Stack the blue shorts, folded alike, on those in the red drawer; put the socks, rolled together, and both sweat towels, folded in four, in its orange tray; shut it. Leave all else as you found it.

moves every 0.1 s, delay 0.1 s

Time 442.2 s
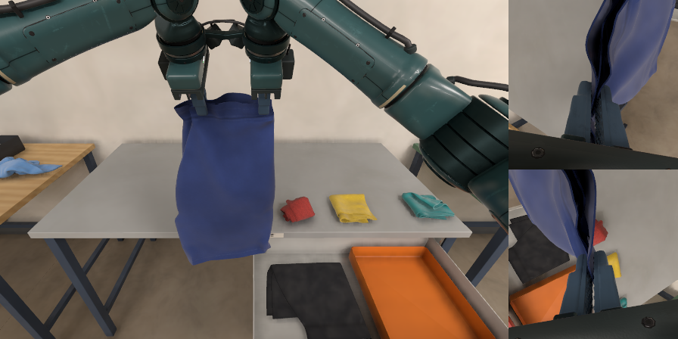C531 R501540370500587550499450587004e556530309 L468540370500587550500550413006e413518300 E500532

B500461501
B500462500
B500463500
B500463500
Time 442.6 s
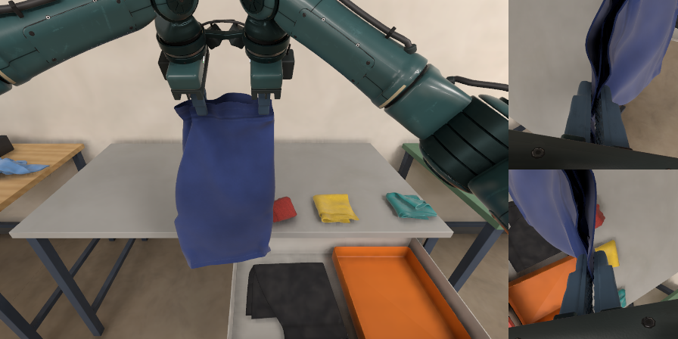C531 R501540370500587550499450587004e556530309 L468540370500587550500550413006e413518300 E500532

B500464500
B500465500
B500466500
B500468500
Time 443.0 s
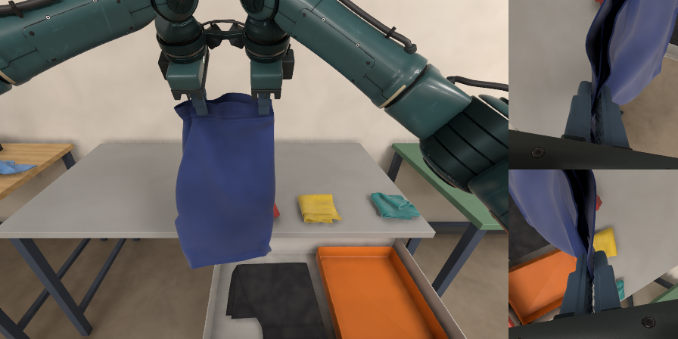C531 R501540370500587550499450587004e556530309 L468540370500587550500550413006e413518300 E500532

B500470500
B500471500
B500473500
B500476501
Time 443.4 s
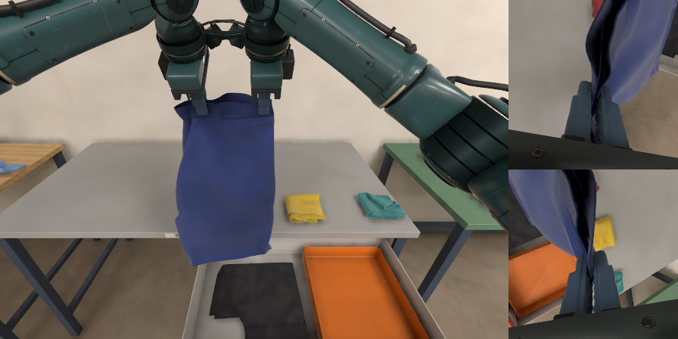C531 R501540370500587550499450587004e556530309 L468540370500587550500550413006e413518300 E500532

B500479501
B500481500
B500483500
B500486500
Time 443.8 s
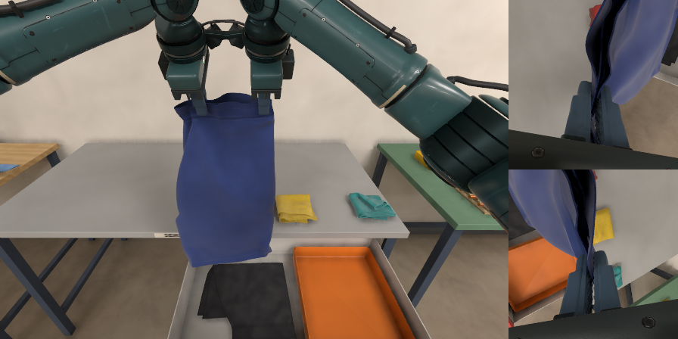C531 R501540370500587550499450587004e556530309 L468540370500587550500550413006e413518300 E500532

B500488500
B500491500
B500494500
hold
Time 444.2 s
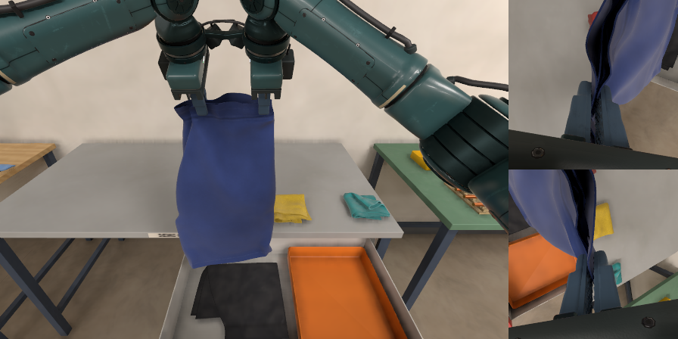C531 R501540370500587550499450587004e556530309 L468540370500587550500550413006e413518300 E500532

hold
hold
hold
hold
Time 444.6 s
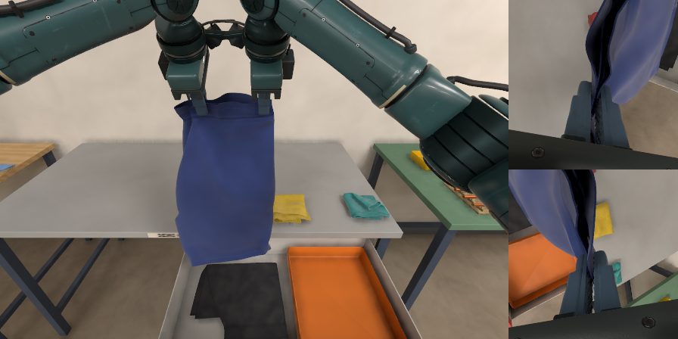C531 R501540370500587550499450587004e556530309 L468540370500587550500550413006e413518300 E500532

hold
hold
hold
hold
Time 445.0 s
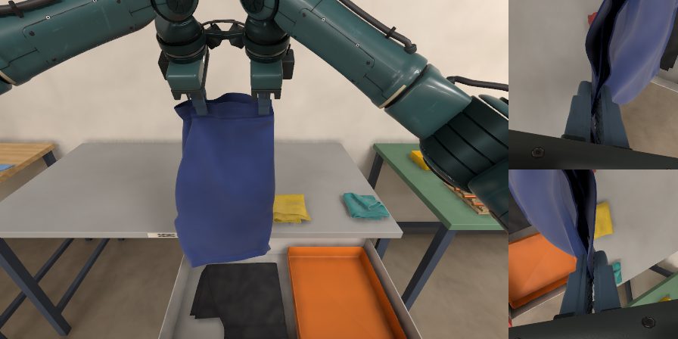C531 R501540370500587550499450587004e556530309 L468540370500587550500550413006e413518300 E500532

E500510
E500529
E500546
L500500500 E500545
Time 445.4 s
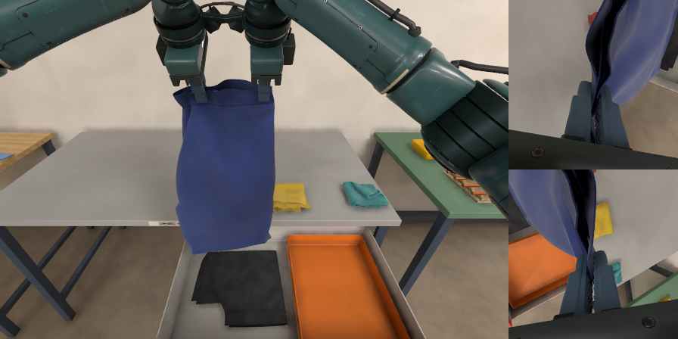C537 R501538371500587550499450587004e556527309 L468538371500587550500550413006e413516300 E500537

hold
hold
hold
hold
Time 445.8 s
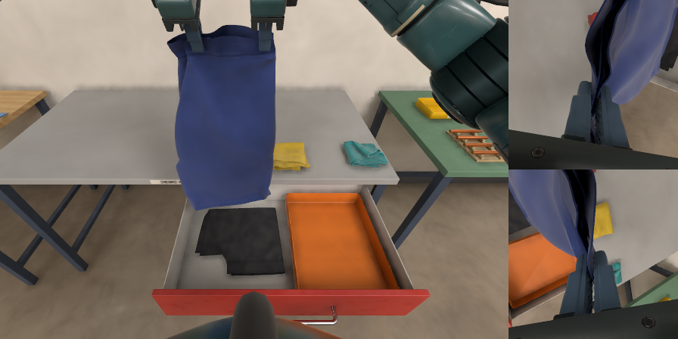C542 R501535372500587550499450587004e556525310 L468536372500587550500550413006e413514301 E500543

hold
hold
hold
hold
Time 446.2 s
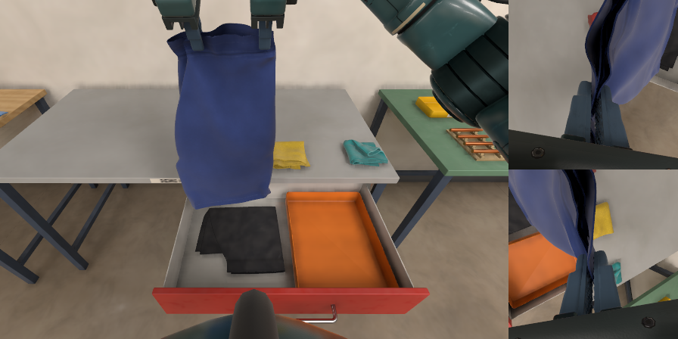C543 R501535372500587550499450587004e556525310 L468536372500587550500550413006e413513301 E500543

hold
hold
hold
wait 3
R503500492499500500500 L503499491499500500500
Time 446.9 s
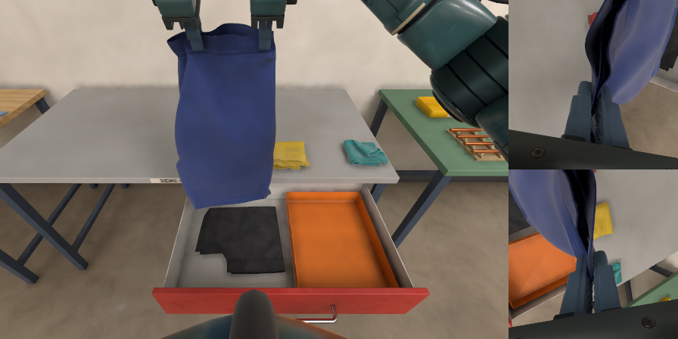C543 R501535372500587550499450587004e556525310 L468536372500587550500550413006e413513301 E500543

R506500484498500500500e512498499 L505499483498500500500
R507500480497500500500e517494497 L506499480497500500500
R507500480496500500500e515492497 L507500480497500500500
R507500481496500500500e515491496 L506500481497500500500
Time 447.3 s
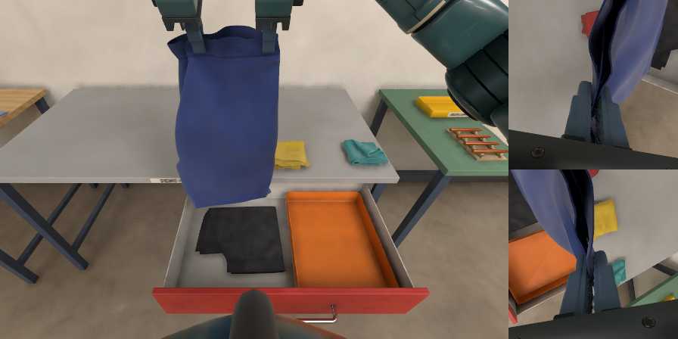C542 R503536365500588547499453588004e562524310 L470536365500588547500547412006e412513300 E500543

R507500481497500500500e516490495 L506500481496500501500
R507500481497500500500e515490495 L506500481497500501500
R507500481497500500500e513490495 L506500480497500500500
R506500481497500500500e513489494 L506500480497500500500
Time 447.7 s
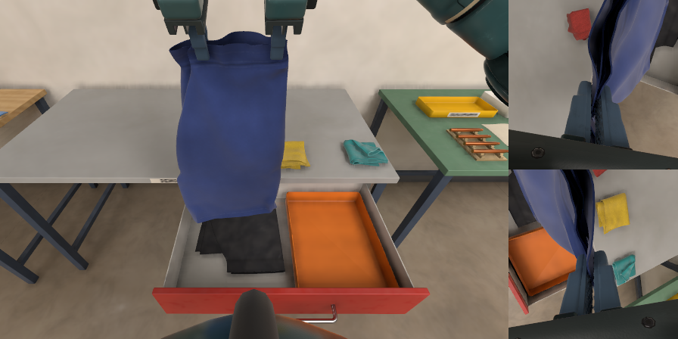C543 R506536357500590543499457590004e569519307 L473536357500590544500544410006e412512300 E500543

R506500481496500500500e513488493 L506499481497500500500
R507500481496501500500e513487492 L506499481497500500500
R507500481497501500500e513488492 L506500481497500500500
R507500481497500500500e513488491 L506500481497500500500
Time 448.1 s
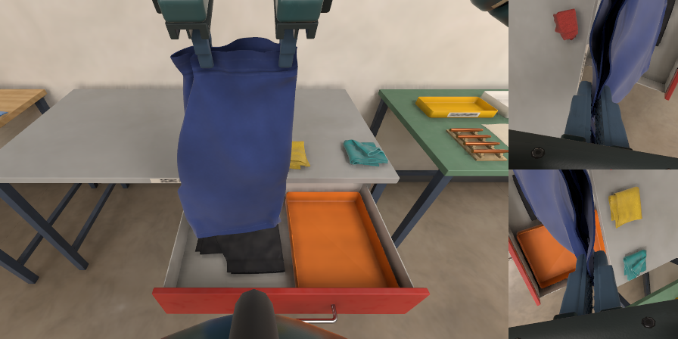C543 R509536348500592539500461592004e575514304 L476536348500592540500540408006e412511299 E500543

R507500481497500500500e512488491 L506500481497500500500
R507500481497500500500e512489491 L506500480496500501500
R506500483497500500500e510492493 L506500482497499501500
R504500490 L504500489498500500500
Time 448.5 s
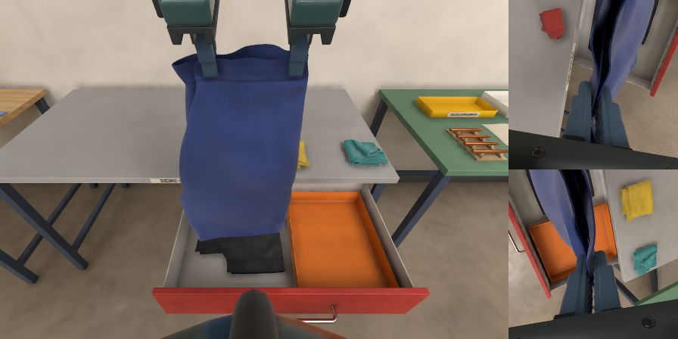C543 R512536340500593536500464593004e581509300 L479536340500594535500535406006e413509299 E500543

L501499497499500500500
R500500500
hold
hold
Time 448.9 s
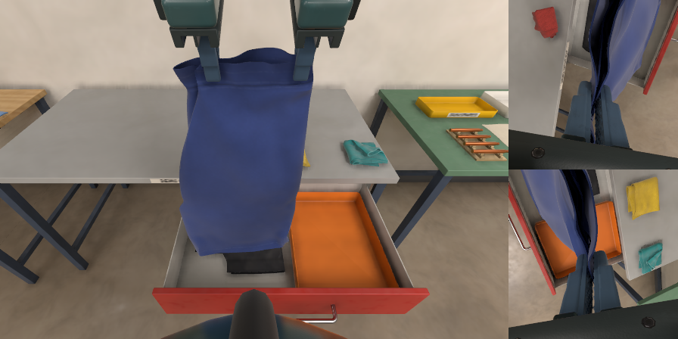C543 R513536338500594535500465594004e581509300 L480536338500594534501534406006e413509299 E500543

R500501499 L500501499
R500505500e500505500 L500505500e500505500
R500511500e500512500 L499511500e500512499
R500517500e499517500 L500517500e500517499
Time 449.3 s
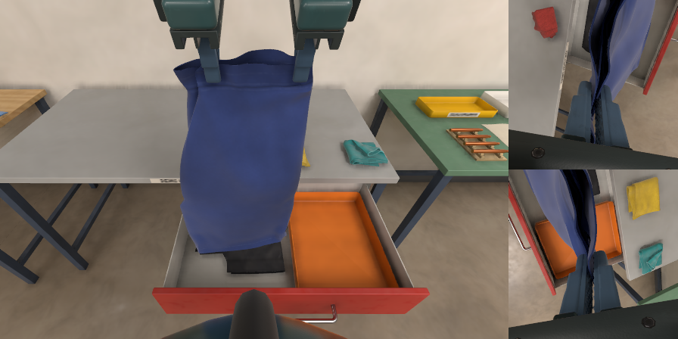C542 R513537338500594535500465594004e581511300 L480537338500594534501534406006e413510299 E500543

R500521500e500520500 L500521500e500520500
R500525500e501522501 L500524500e499523501
R500524500e501522501 L500523500e499522501
R501520500e500520500 L500520500e500519500
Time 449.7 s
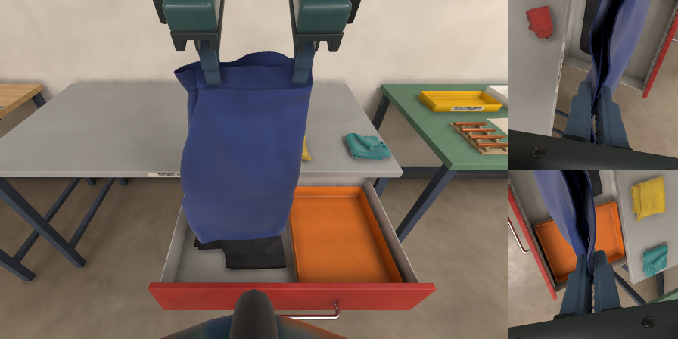C543 R513538338500594535500465594004e581511300 L480538338500594534501534406006e412511299 E500543

R501519500e500519500 L500519499e500519499
R500519500e500520500 L500519499e500520500
R500518500e499519500 L500518500e500519500
R500519499e500519500 L500519500e500519500
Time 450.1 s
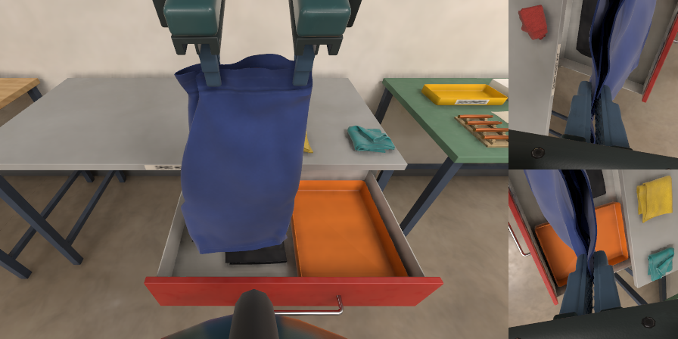C543 R513538338500594535500465594004e581511300 L480538338500594534501534406006e412511299 E500543

R500518499e500518500 L500518500e500518500
R500517500e500518500 L500517500e500518500
R500518500e500518500 L500517500e500518499
R500520500e500519500 L500519499e500519500
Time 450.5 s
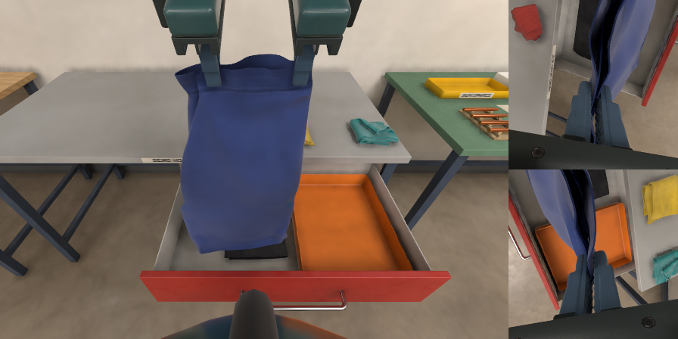C543 R513538338500594535500465594004e581511300 L480538338500594534501534406006e412511299 E500543

R500519500e500519500 L500519499e500519500
R500518500e500519500 L499518500e500519500
R500518500e500519500 L499517500e500518499
R500519499e500519500 L500518500e500519500
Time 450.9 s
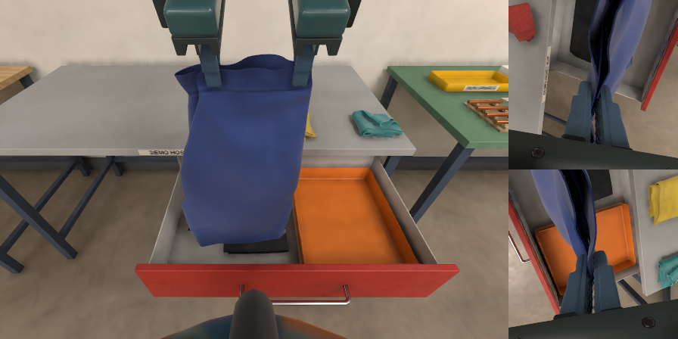C543 R513538338500594535500465594004e581511300 L480538338500594534501534406006e412511299 E500543

R501516499e500518499 L500516500e501518500
R501511500e499515499 L500511500e502515499
R500505500 L500505499
hold
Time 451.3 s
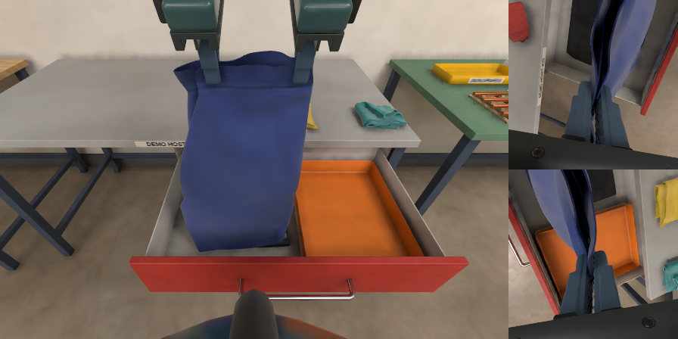C543 R513536338500594535500465594004e581509300 L480536338500594534501534406006e413509299 E500543

hold
hold
hold
hold
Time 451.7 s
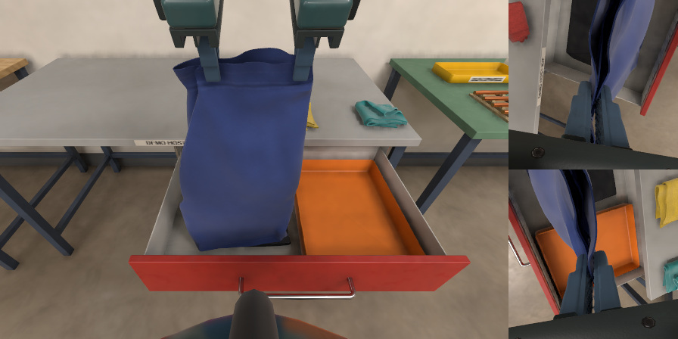C543 R513536338500594535500465594004e581509300 L480536338500594534501534406006e413509299 E500543

hold
hold
hold
hold
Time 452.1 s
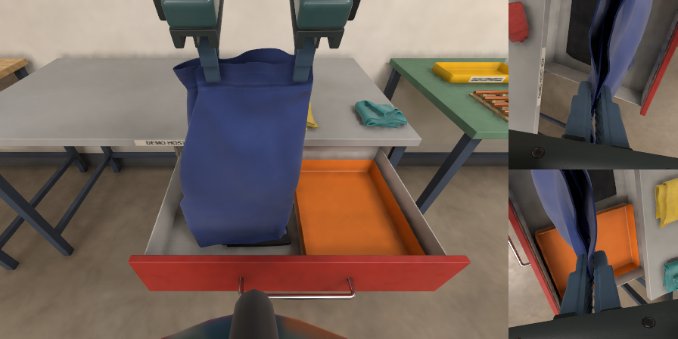C543 R513536338500594535500465594004e581509300 L480536338500594534501534406006e413509299 E500543

hold
hold
hold
hold
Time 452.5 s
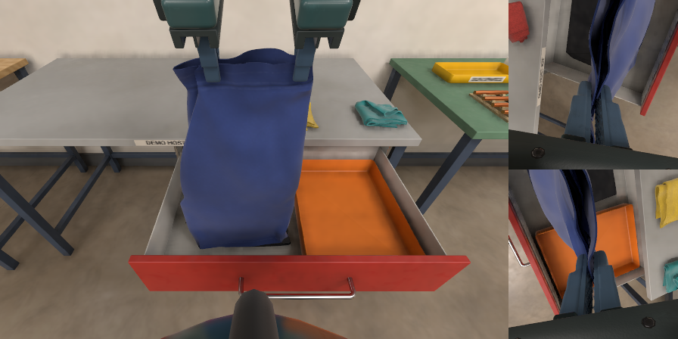C543 R513536338500594535500465594004e581509300 L480536338500594534501534406006e413509299 E500543

hold
hold
hold
hold
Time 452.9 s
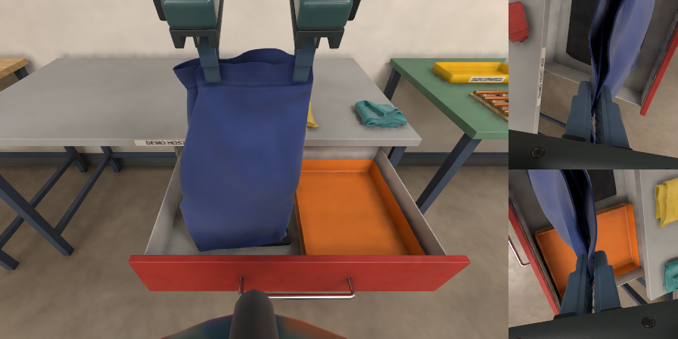C543 R513536338500594535500465594004e581510300 L480536338500594534501534406006e413509299 E500543

hold
hold
hold
hold
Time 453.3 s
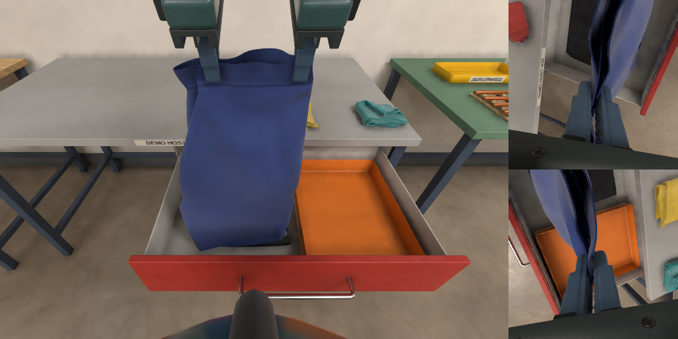C543 R513536338500594535500465594004e581510300 L480536338500594534501534406006e413509299 E500543

hold
hold
hold
hold
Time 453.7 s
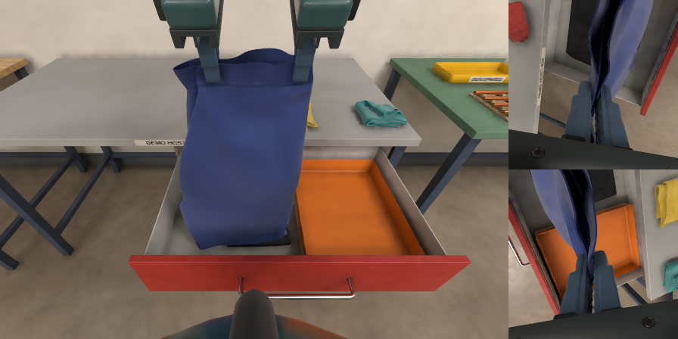C543 R513536338500594535500465594004e581510300 L480536338500594534501534406006e413509299 E500543

hold
hold
hold
hold
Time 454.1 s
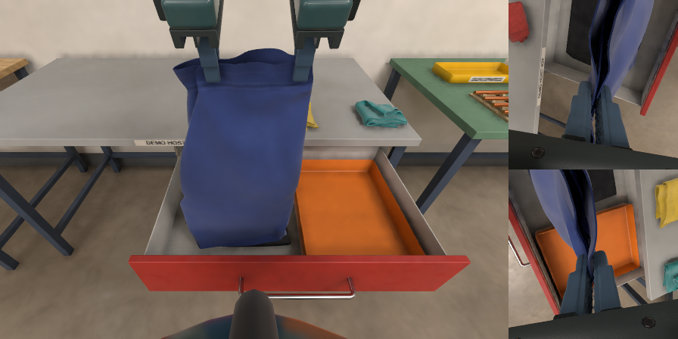C543 R513536338500594535500465594004e581510300 L480536338500594534501534406006e413509299 E500543

hold
hold
hold
R500507501 L500506501
R500513502 L500513502501500500500
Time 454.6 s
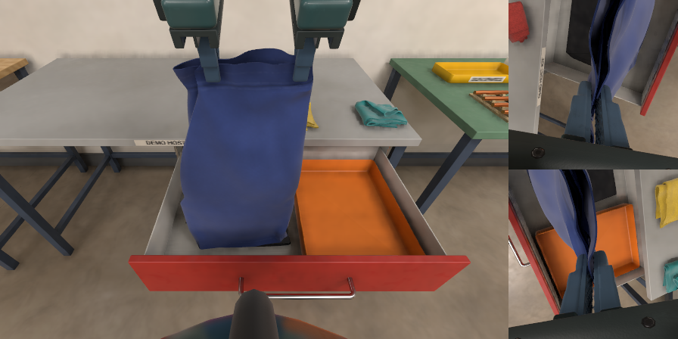C543 R513537338500594535500465594004e581510300 L480537338500594534501534406006e413510299 E500543

R501515504 L500515504
R501513505501500500500 L500513505501500500500
R500512507502499500500 L500512508502500500500
R500512510503500500500 L500511511503500500500
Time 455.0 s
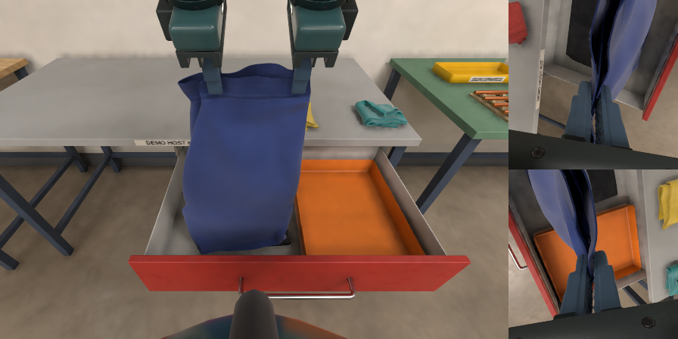C543 R513543340500593536500464593004e582513301 L480543340500593536500536407006e412513300 E500543

R500511513503500500500 L500510513503500500500
R500510515503500500500 L499510515503500500500
R500510517503500500500 L500510516503500500500
R500509517503500500500 L500510517503500500500
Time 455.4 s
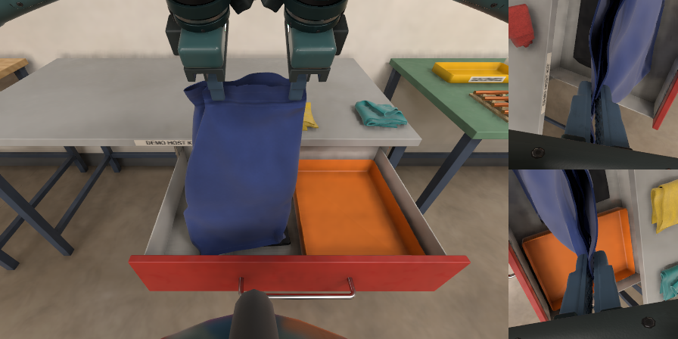C543 R513548346500592540500460592004e582517303 L480548346500592540500540408006e412516302 E500543

R500509518503500500500 L501509518503500500500
R500509520504500500500 L500509519504500500500
R500509521504500500500 L500509521504500500500
R500508520504500500500 L500508521504500500500e503504502
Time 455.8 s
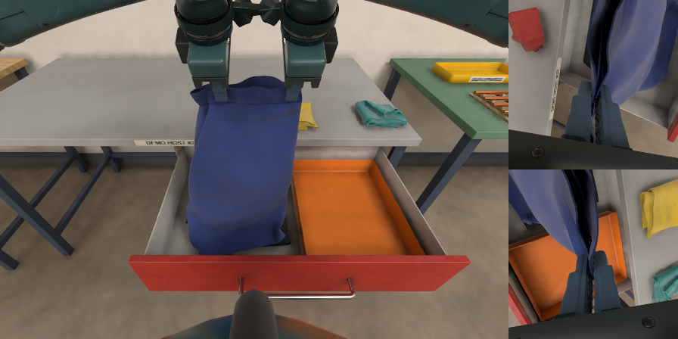C543 R513552355500590544500456590004e581519304 L480552355500589545500545411006e413519303 E500543

R500510520504500500500e497503502 L501509520504500500500e504504502
R500510520504500500500 L501510520504500500500e503505502
R500510520504500500500 L500512520504500500500
R500512520504500500500 L500512520504500500500
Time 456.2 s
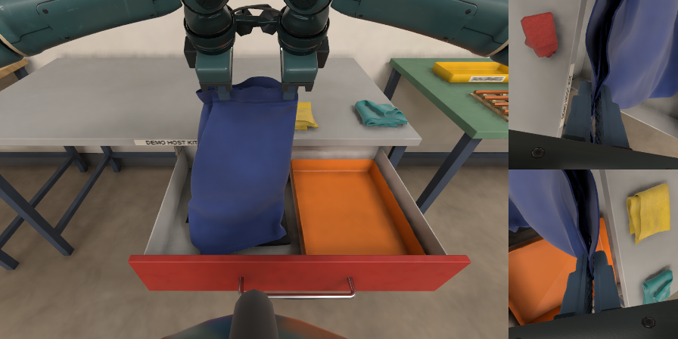C543 R513556364500587549500451587004e579521305 L480556364499587549500549413006e415521304 E500543

R500513521504500500500 L500512520504500500500
R500514520503500500500 L500513520504500500500
R500514519504500500500 L500514520504500500500
R500514518504500500500 L501514519503500500500
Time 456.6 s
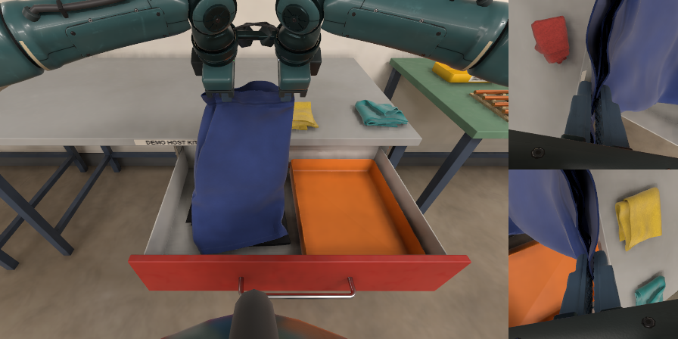C543 R513562373500585553500447585004e577525307 L479562373499584554500554416006e417525306 E500543

R500514518504500500500 L501514518504500499500
R500516518504499500500 L500516517504500499500
R500516517505499500500 L500517517504500500500
R500516517505500500500 L500517517504500500500
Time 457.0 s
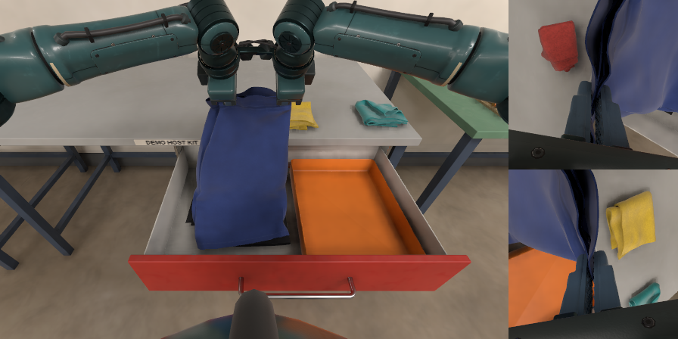C543 R513569382500581558499442581004e575530308 L479569381500581558501558419006e419530307 E500543

R500517516504500500500 L500516516505500500500
R499518516504500500500e495508502 L500517515505500500500
R500517516504500501500 L501517516504500500500
R500516515504500501500 L501517515504500500500
